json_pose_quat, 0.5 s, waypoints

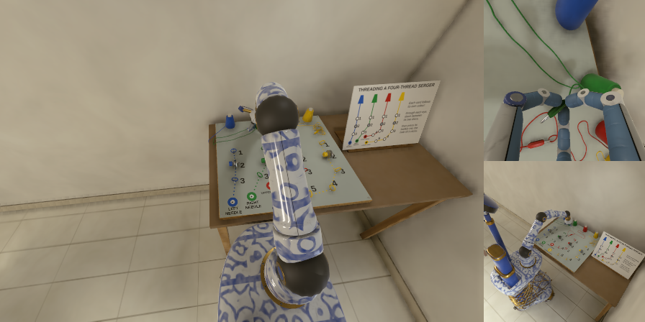R 711 -8 832, 38 7 -92, 62 -76 19, 9, tips 0 -13 132, 9 5 130, -12 6 131. Base. Head -7 51. Camera 16 142 1430, 62 -7 -78, -11 -99 0
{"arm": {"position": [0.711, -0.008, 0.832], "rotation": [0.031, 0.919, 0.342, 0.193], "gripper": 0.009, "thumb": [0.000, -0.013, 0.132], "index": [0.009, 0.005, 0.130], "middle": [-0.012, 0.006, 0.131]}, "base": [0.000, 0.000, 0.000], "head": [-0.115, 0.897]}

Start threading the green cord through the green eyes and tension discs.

{"arm": {"position": [0.663, -0.019, 0.798], "rotation": [0.023, 0.936, 0.327, 0.128], "gripper": 0.000, "thumb": [0.000, -0.009, 0.130], "index": [0.007, 0.003, 0.128], "middle": [-0.009, 0.003, 0.129]}}
